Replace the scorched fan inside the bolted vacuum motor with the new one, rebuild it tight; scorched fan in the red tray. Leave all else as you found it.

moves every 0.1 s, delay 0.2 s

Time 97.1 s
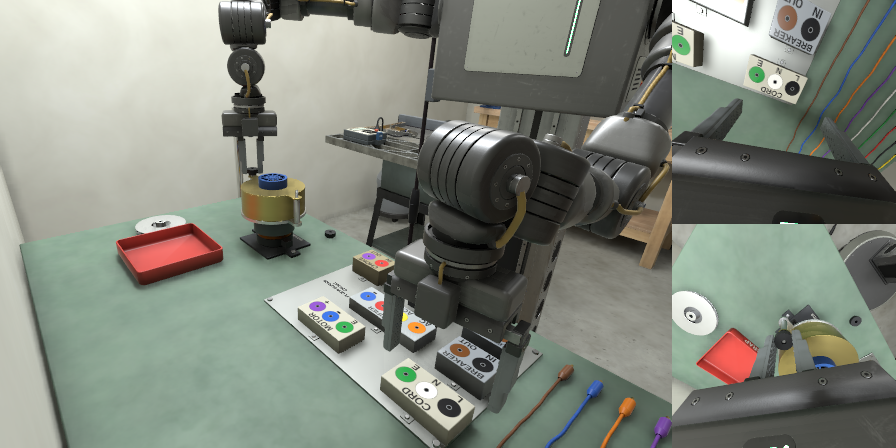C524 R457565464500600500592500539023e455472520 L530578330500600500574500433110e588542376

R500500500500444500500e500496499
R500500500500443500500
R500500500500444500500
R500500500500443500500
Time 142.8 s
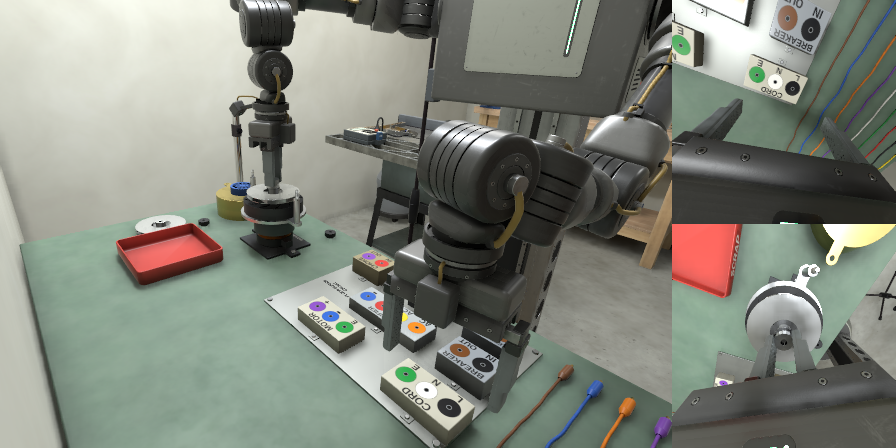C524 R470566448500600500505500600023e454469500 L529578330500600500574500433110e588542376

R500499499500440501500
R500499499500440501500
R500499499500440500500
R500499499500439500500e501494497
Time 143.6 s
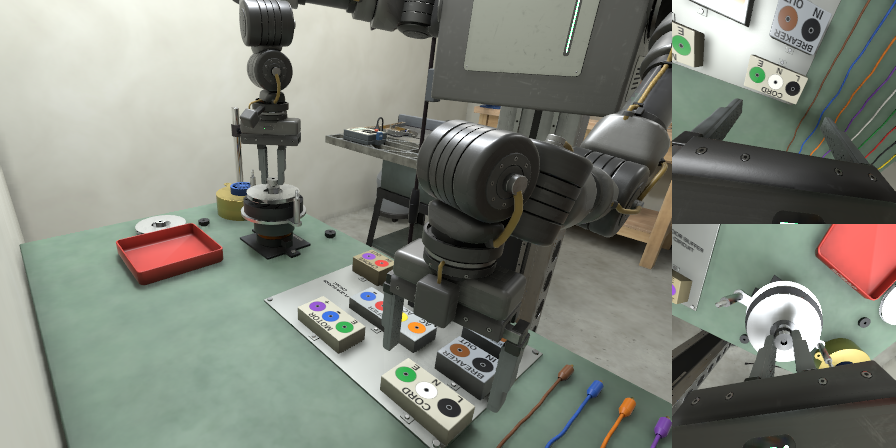C524 R470566448500600500401500486023e455466498 L530578330500600500574500433110e588542376

R501499499500440500500
R501499499500440500500
R501499499500443500500
R501499499499449500500e501494499
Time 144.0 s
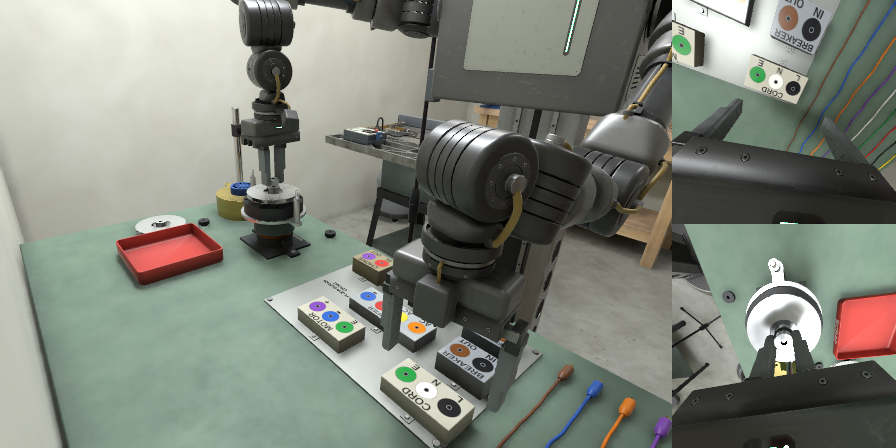C524 R470565448500600500448501415023e455466498 L529578330500600500574500433110e588541376

R501499499499463500500
R501499499500483500500
R501499499500495500500
hold
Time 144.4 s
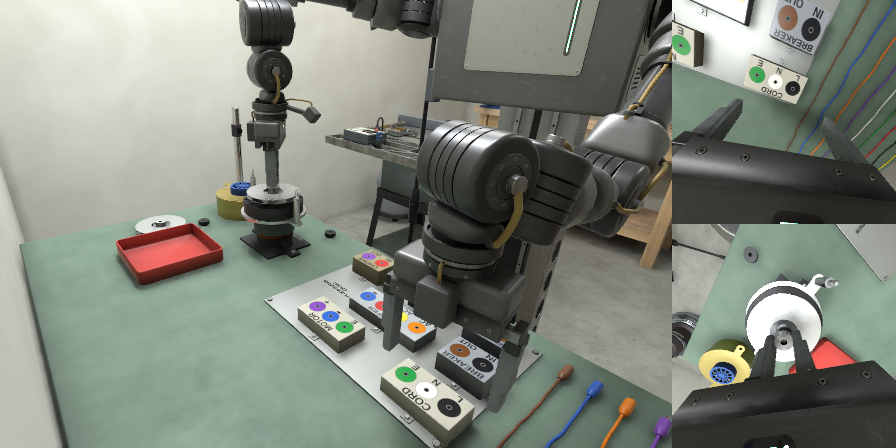C524 R470565448500600500508500400023e455465498 L530578330500600500574500433110e588542376

hold
R501499500500501500511
hold
hold
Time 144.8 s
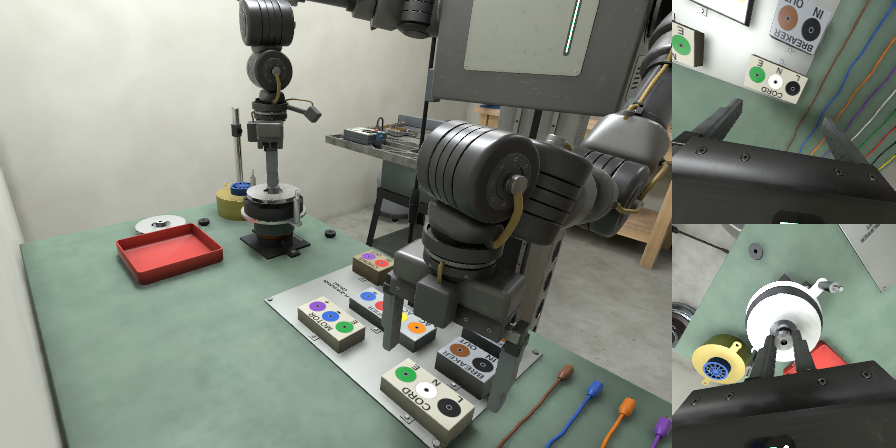C524 R470565448500600500510500400023e455465498 L529578330500600500574500433110e588541376

R501500500
R500500500500509500500
R500500500500525500500
R500500500500540500500
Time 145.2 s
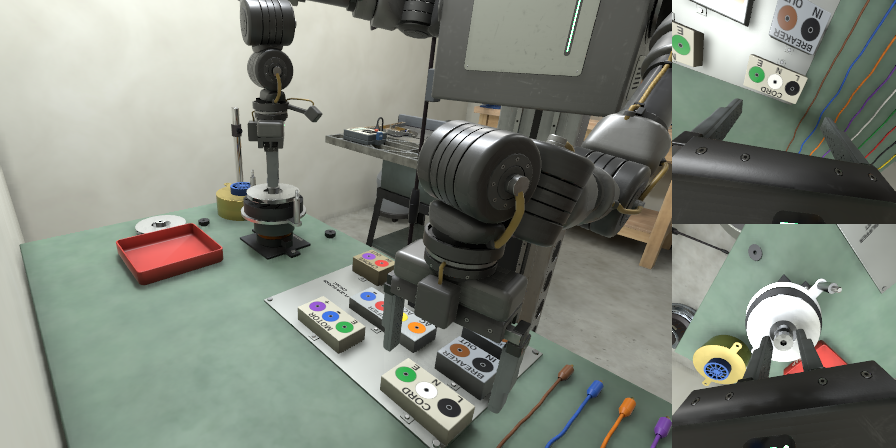C524 R470565448500600500505500400034e455465498 L530578330500600500574500433110e588541376

R500500500500550500500
R500500500500555500500e499503503
R500500501500556500500
R500500501500556500500
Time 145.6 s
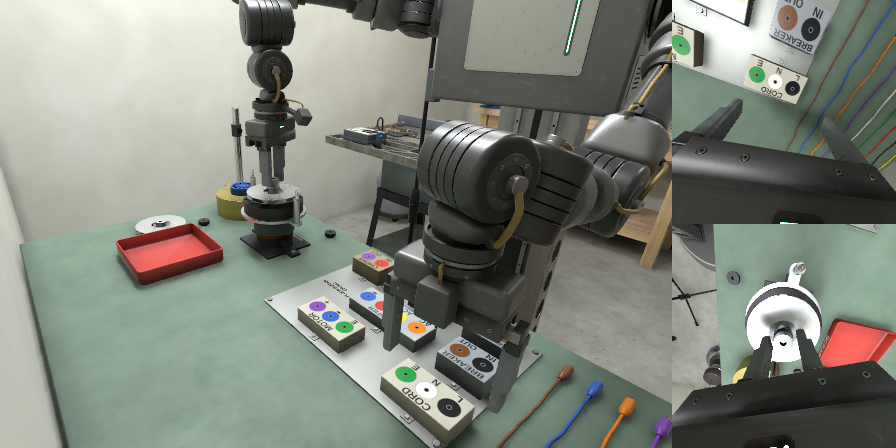C524 R470565448500600500441500419034e455467499 L530578330500600500574500433110e588541376

R500500500500556500500e500503501
R500500500500556500500
R501500500500555500500
R501500500500556500500
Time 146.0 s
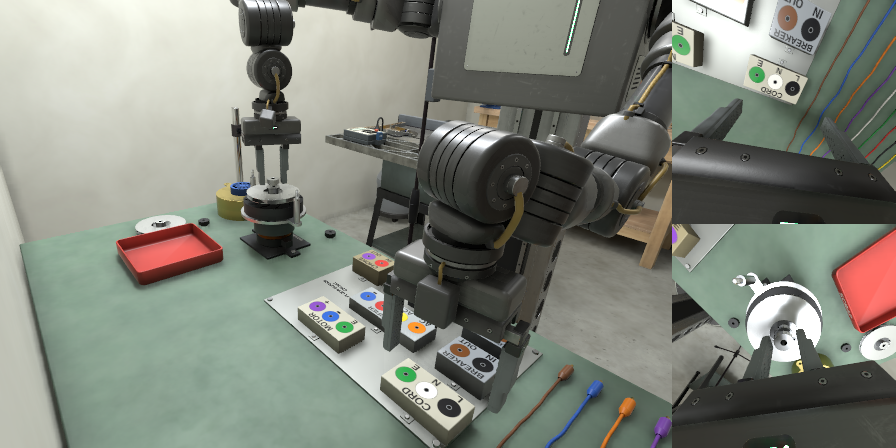C524 R470565448501600500401501488034e455468499 L530578330500600500574500433110e588542376

R501500500500556500500e500503500
R500499500500555501500
R500499500500556500500
R500500500500556500500e500502500
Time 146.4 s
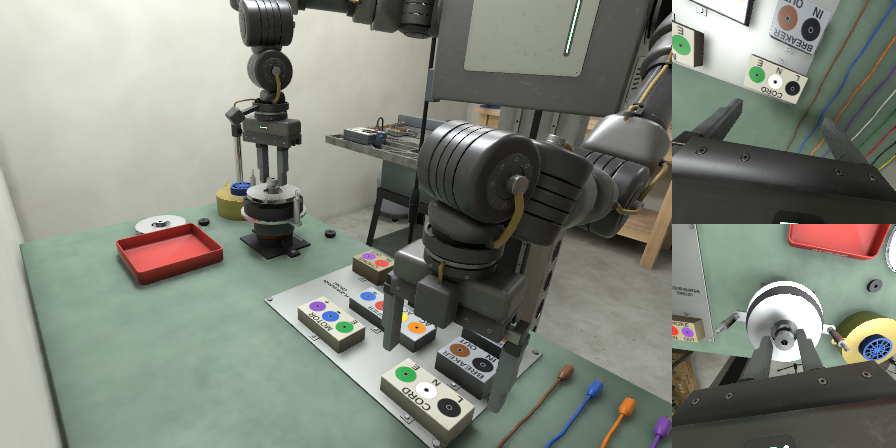C524 R470565448500600500424500564034e454470500 L529578330500600500574500433110e588542376

R500500500500557500500
R500500500500556500500
R500500500500556500500
R500500500500556500500e500503500
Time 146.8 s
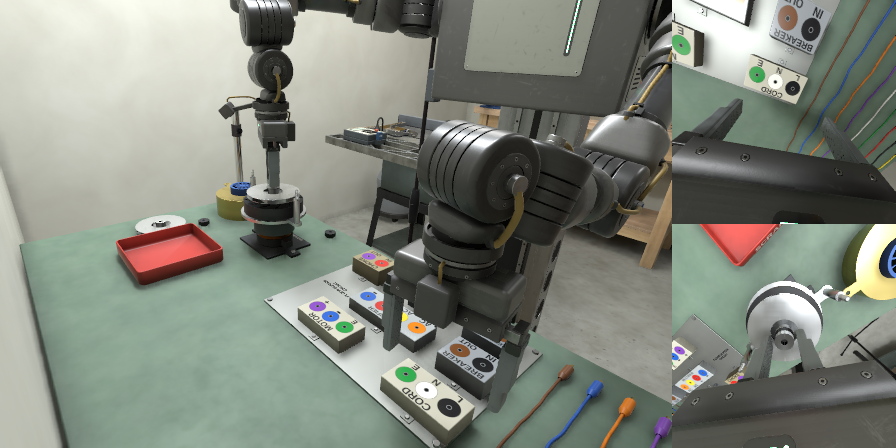C524 R470565448500600500495500600034e454471501 L530578330500600500574500433110e588542376

R500500500500556500500
R501500500500556500500
R501500500500556500500e500501499
R500500500500553499500
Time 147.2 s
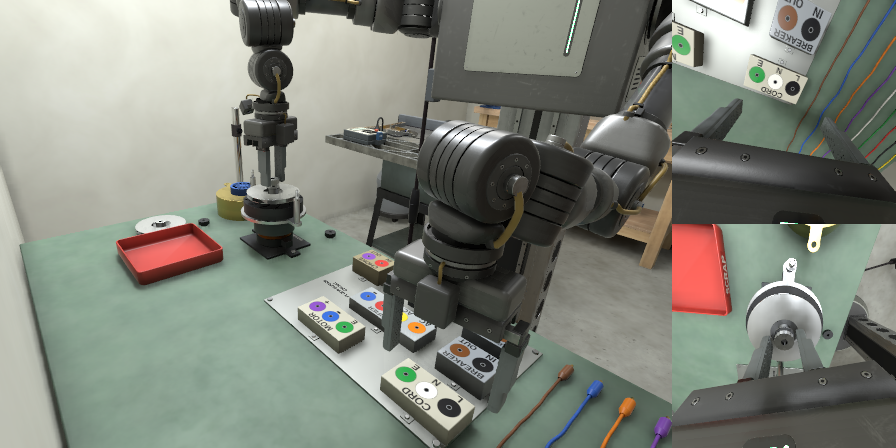C524 R470565448500600500570500572034e454473501 L530578330500600500574500433110e588542376

R500499500500547500500e500494499
R500500501500534500500
R500499500500516500500
R500500500
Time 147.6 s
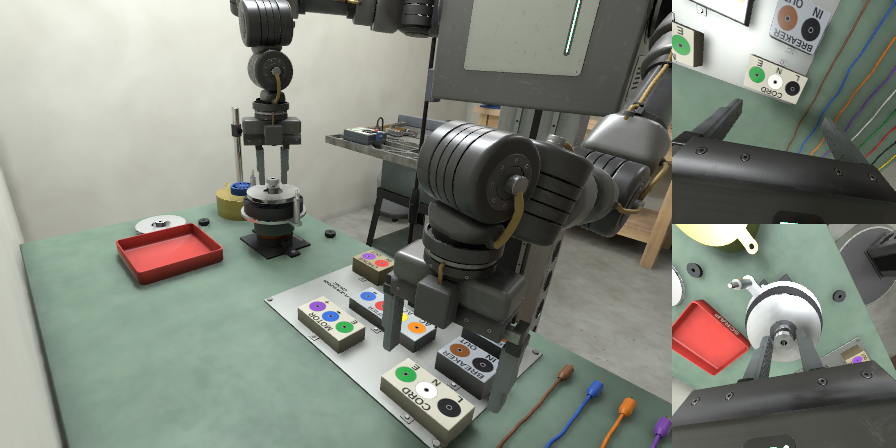C524 R470565448500600500599500513034e454472501 L530578330500600500574500433110e588542376

R500500500500500500500
hold
R501500500500500500466
hold
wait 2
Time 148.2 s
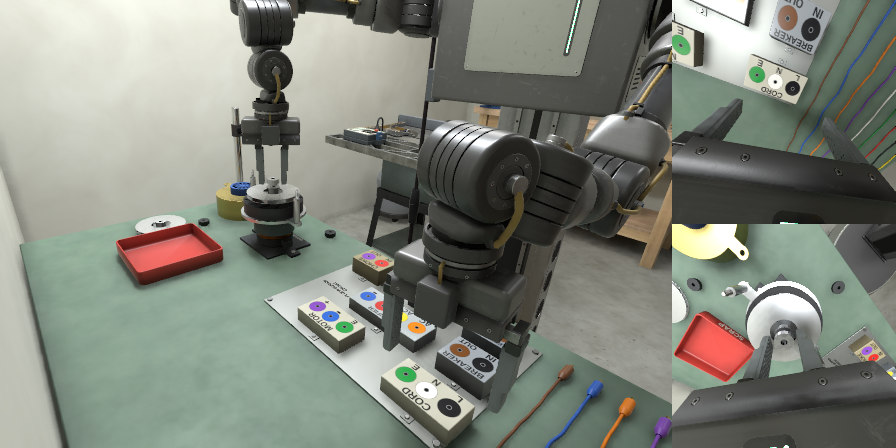C524 R470565448500600500600500509034e454472501 L530578330500600500574500433110e588542376

hold
hold
R501500500500491500500e500495499
R501500500500474500500
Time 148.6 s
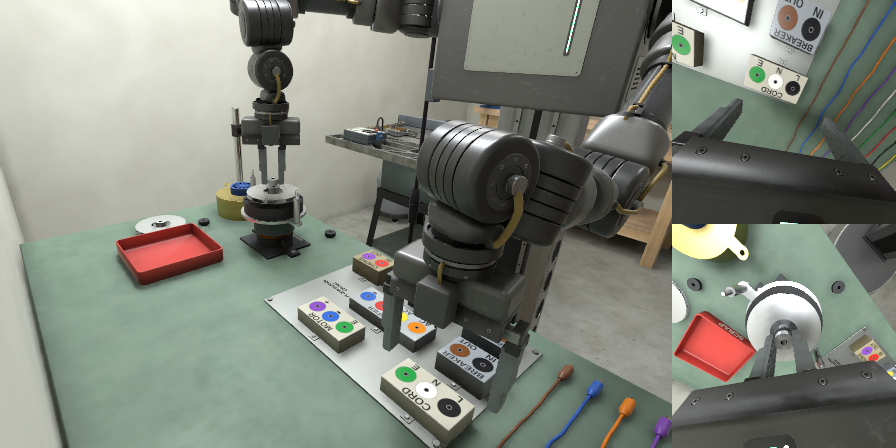C524 R470565448500600500600500510023e454472501 L529578330500600500574500433110e588542376

R501500500500459500500
R500500500500450500500
R500500500500445500500
R500500500500445500500e501494497
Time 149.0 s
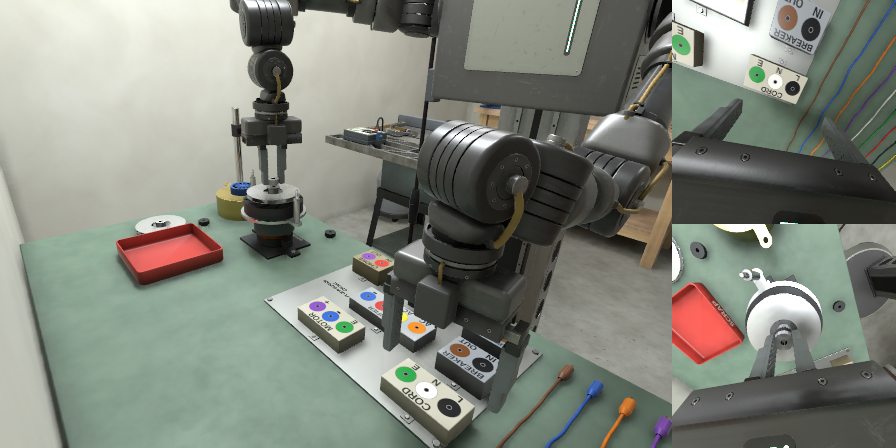C524 R470565448500600500581500559023e454471500 L530578330500600500574500433110e588541376

R500500500500444500500
R500500500500444500500
R500500500500444500500
R500500500500444500500e501495497
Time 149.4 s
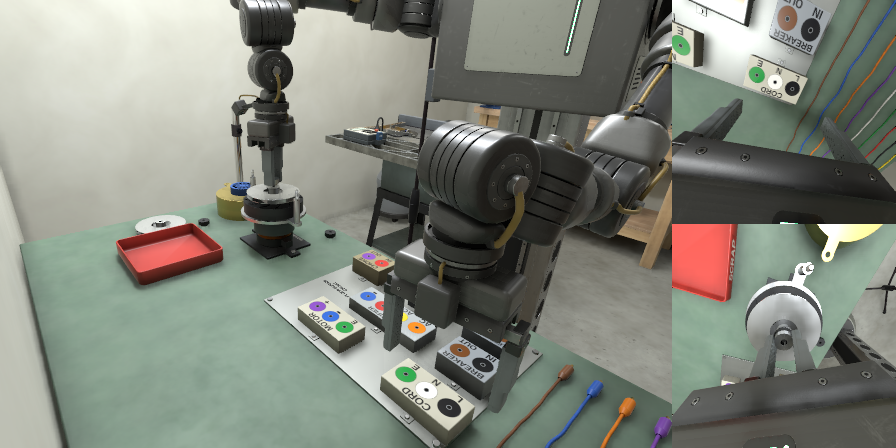C524 R470565448500600500514500599023e454469500 L530578330500600500574500433110e588542376

R500500500500443500500
R500500499500443500500
R500500499500445500500
R500500499500444500500e501494496
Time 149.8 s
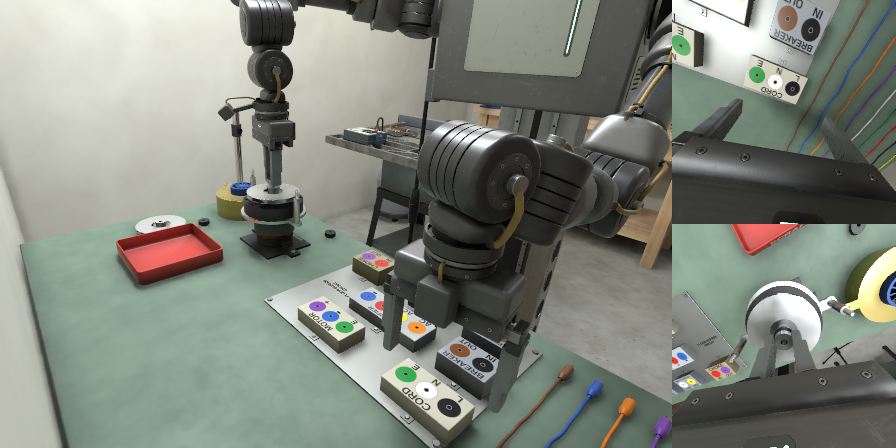C524 R470565448500600500436500577023e455467499 L530578330500600500574500433110e588542376

R500500499500444500500
R500500499500443500500
R501500499500444500500
R501500499500444500500e499504501
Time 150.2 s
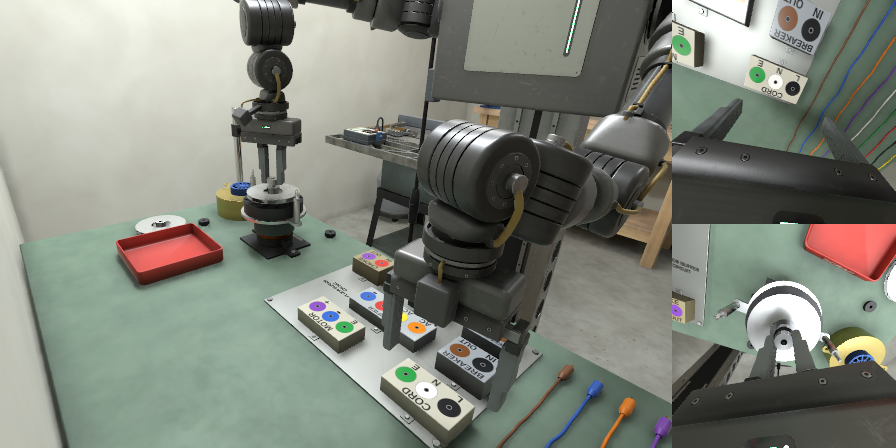C524 R470565448500600500400500506023e455466498 L530578330500600500574500433110e588542376

R501500499500444500500
R501500499500443500500
R501500499500444500500
R501500499500444500500e500495500
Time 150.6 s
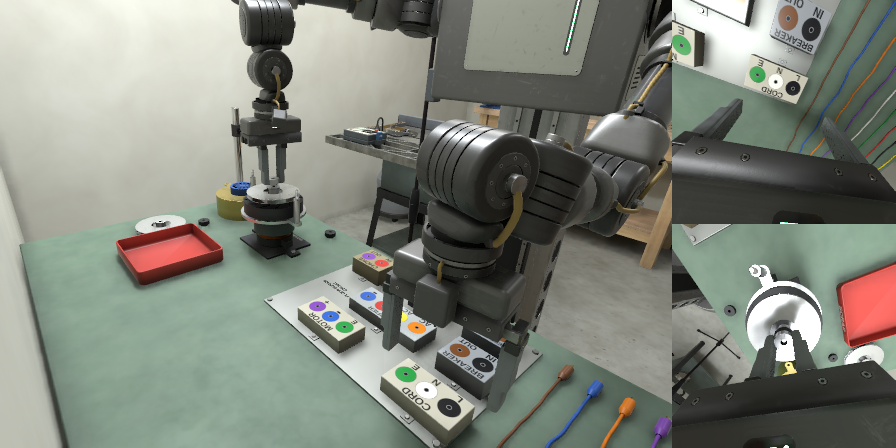C524 R470565448500600500427500431023e455466498 L529578330500600500574500433110e588541376

R501500500500447500500
R501499500500453500500
R501499500500466499500
R501498500500484499500
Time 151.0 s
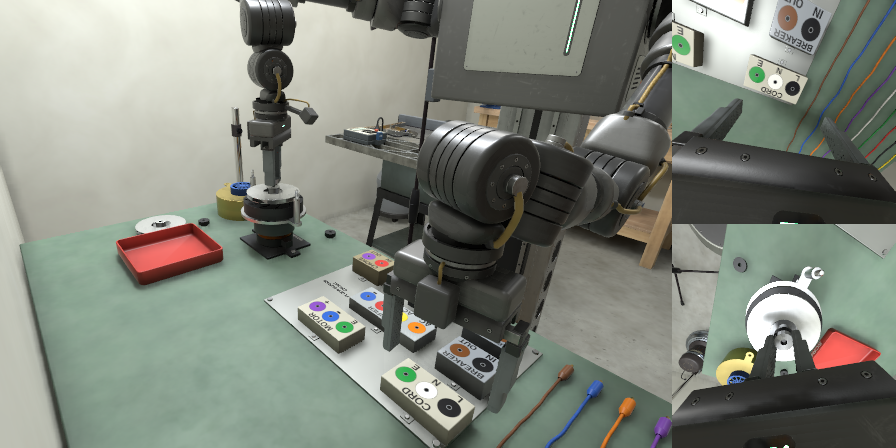C524 R470565448500600500496500400023e455465498 L530578330500600500574500433110e588542376

R501497500
hold
R501499500500500500500
hold
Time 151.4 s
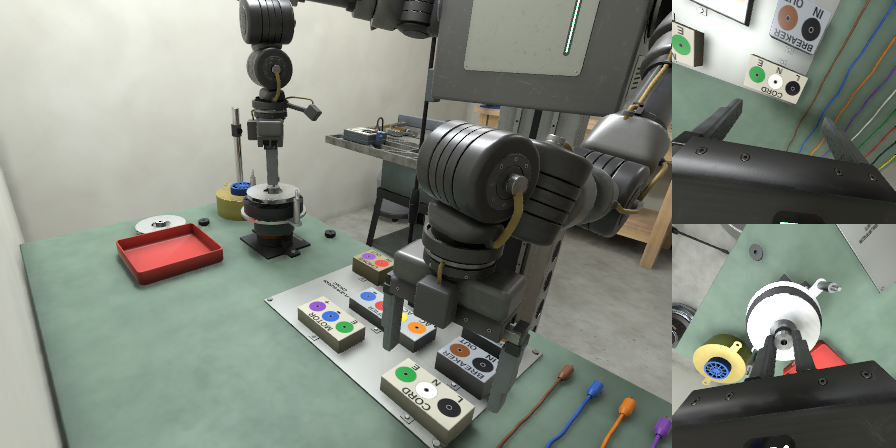C524 R470564448500600500510500400023e455464498 L530578330500600500574500433110e588541376

hold
R501496500
R503492499
R513490497e502491494
R524492494e503491485
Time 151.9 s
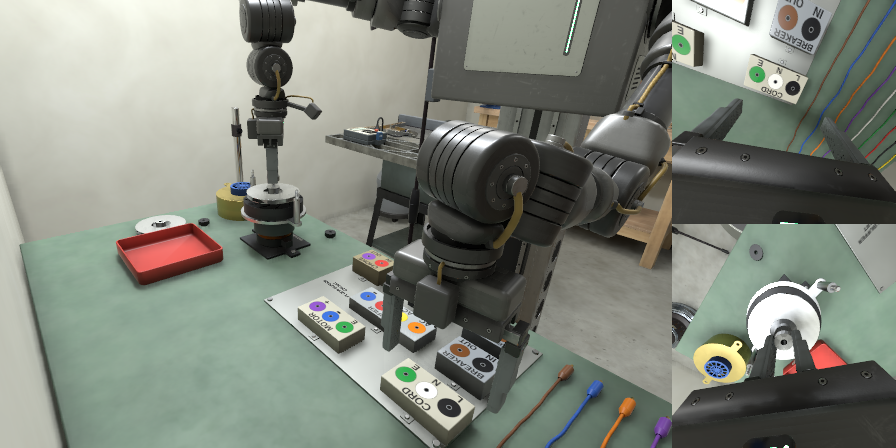C524 R471563448500600500510500400023e455464498 L529578330500600500574500433110e588541376

R537502491
R546513488
R549524488
R546530489
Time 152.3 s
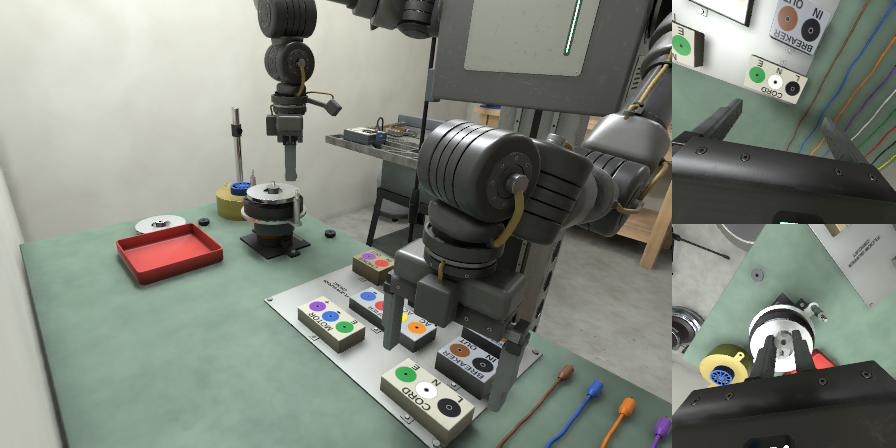C524 R485564445500600500510500400023e457463488 L530578330500600500574500433110e588542376

R541538490
R535544492e511537461
R525548494
R516548496
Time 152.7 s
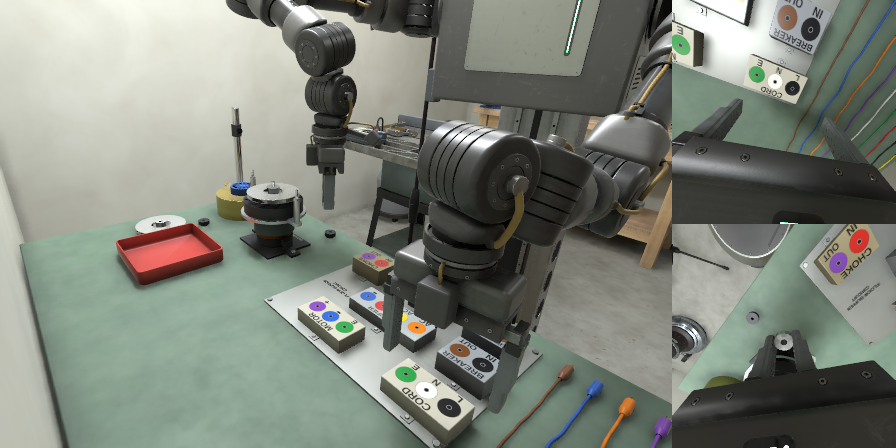C524 R502579440500600501510501400023e461477470 L530578330500600500574500433110e588541376

R507540499
R502529500
R500518500
R500510500
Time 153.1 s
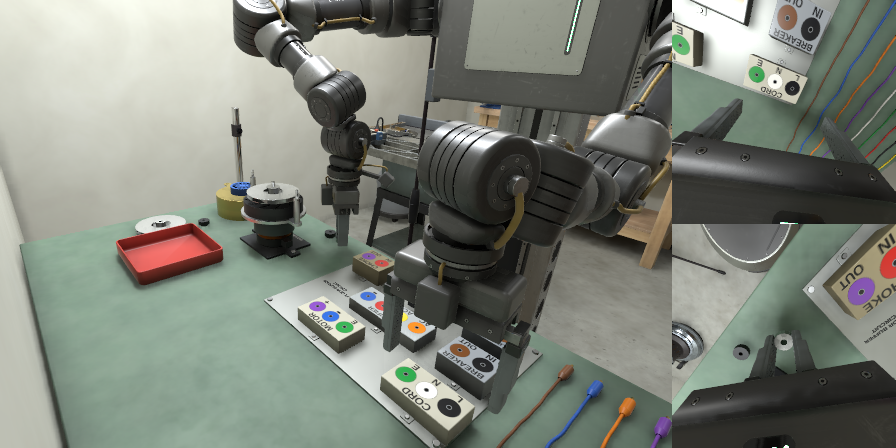C524 R507597439500600500510500400023e464491465 L529578330500600500574500433110e588541376

R500504501
R500501500
hold
hold
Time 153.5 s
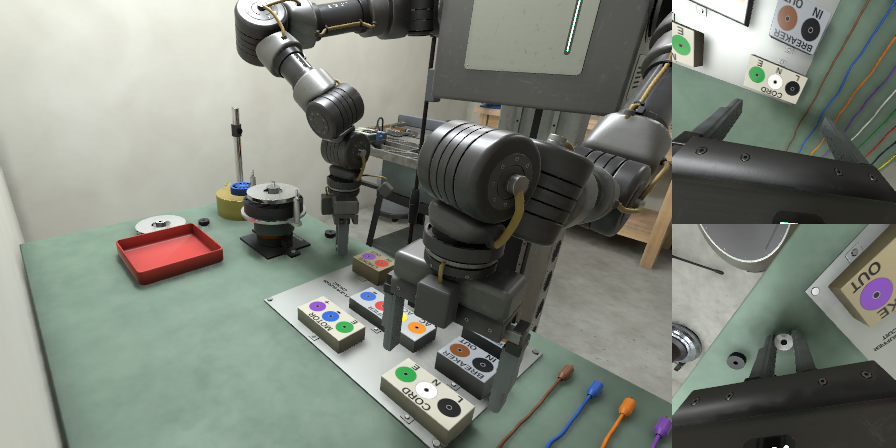C524 R507599439500600500510500400023e464494466 L530578330500600500574500433110e588541376

R500501500500500500521
hold
hold
hold
hold
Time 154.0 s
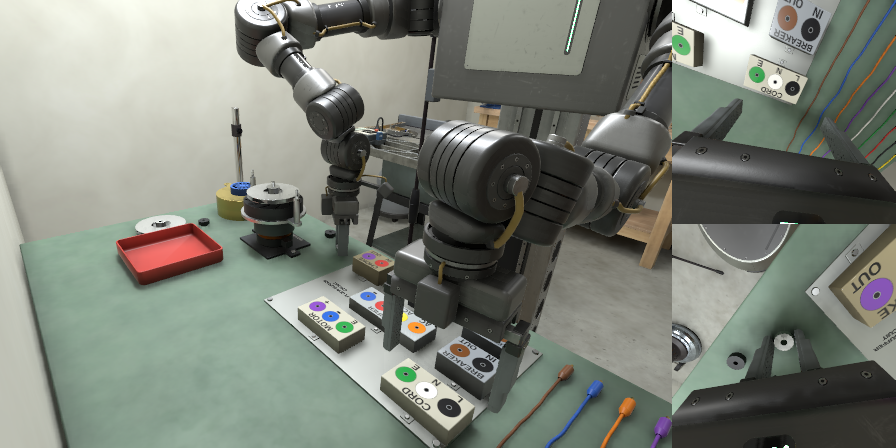C524 R507600439500600500510500400043e464494465 L530578330500600500574500433110e588541376

hold
R500496500
R500491500
R499481500
R498468501500501500500
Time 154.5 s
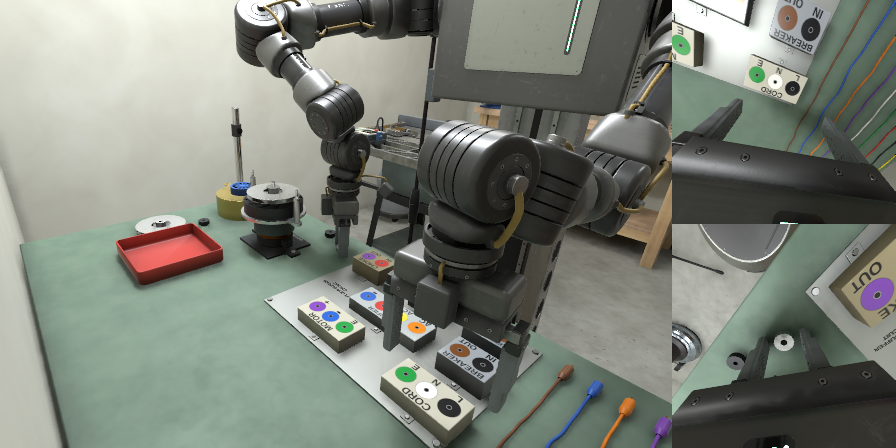C524 R507598439500600500510500400044e464493465 L530578330500600500574500433110e588541376

R493456502500503500500e494462506
R487449504500505500500e492454513
R479449506500507500500
R470452507500509500500
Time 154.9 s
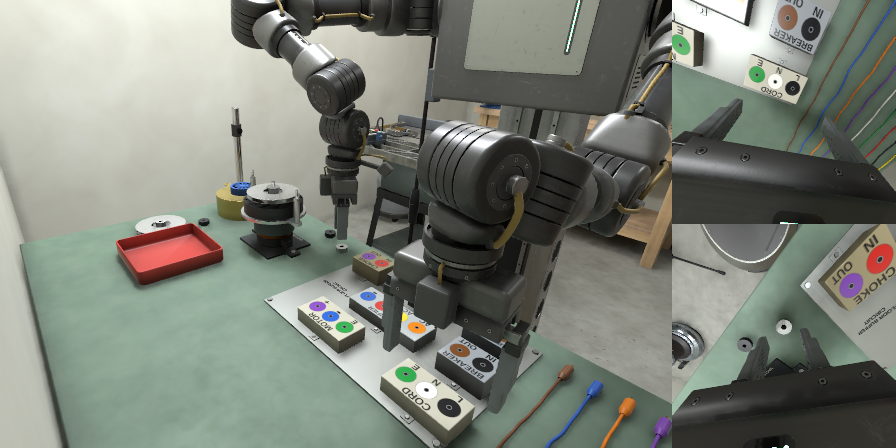C524 R505584440500600500507500400044e461478469 L530578330500600500574500433110e588542376

R461459510501510500500
R454468512501510500500
R451479512500509500500
R450491512500507500500e496493538
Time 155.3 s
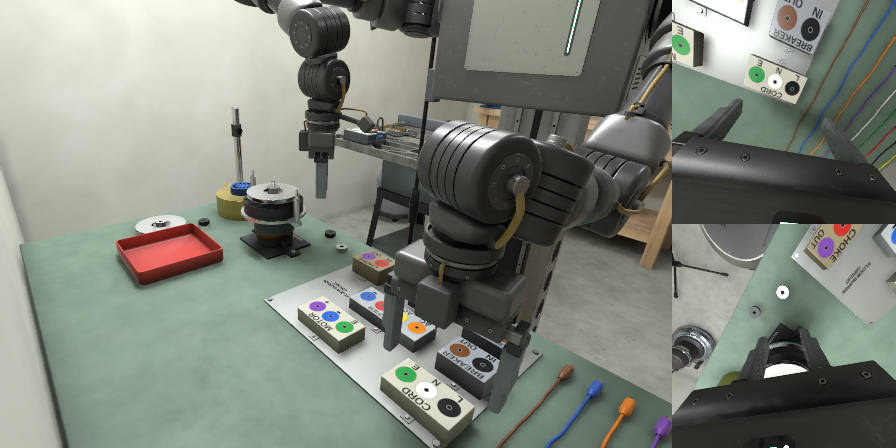C524 R491565443500600500494500400044e457463486 L530578330500600500574500433110e588542376

R459504510500505500500
R474515506
R488519503501501501500
R496515500
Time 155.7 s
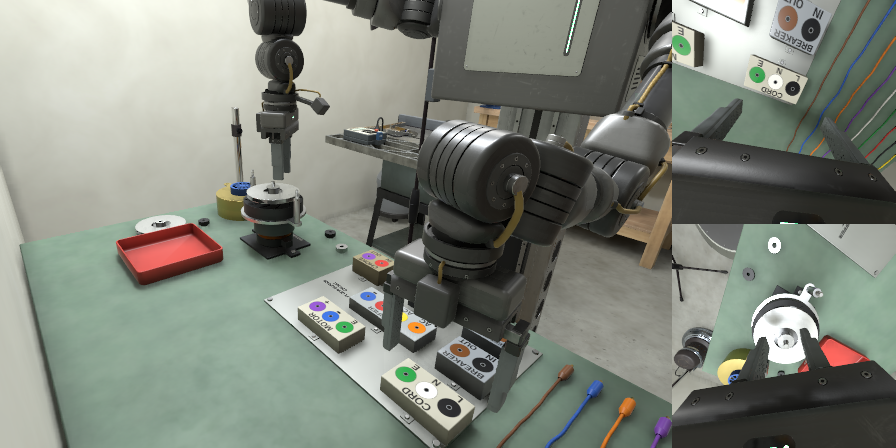C524 R472562448501600499484500401044e455464498 L529578330500600500574500433110e588542376

R500509499
hold
hold
hold
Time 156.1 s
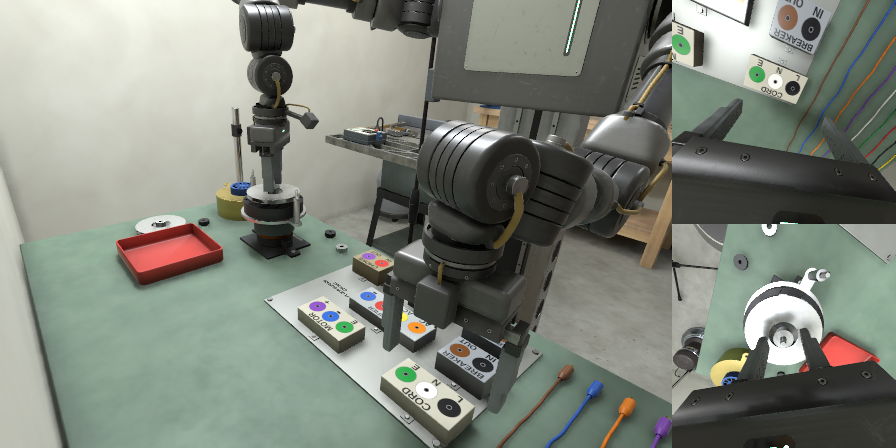C524 R470568448500600501484501401044e455467497 L530578330500600500574500433110e588542376

hold
R501500500500500500496
hold
R500500500500500500496
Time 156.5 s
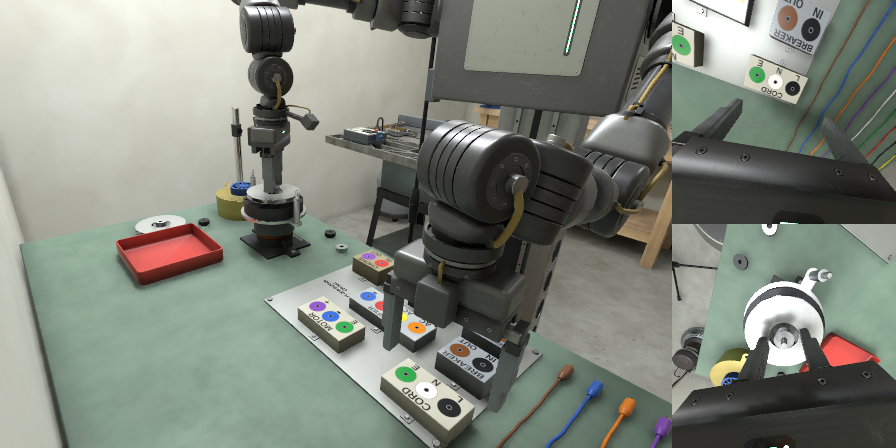C524 R470568448500600500484500401044e455467497 L529578330500600500574500433110e588542376

R500499500500500500496
R500500500500500500496
R500500500499500500496
R500500500500500500496
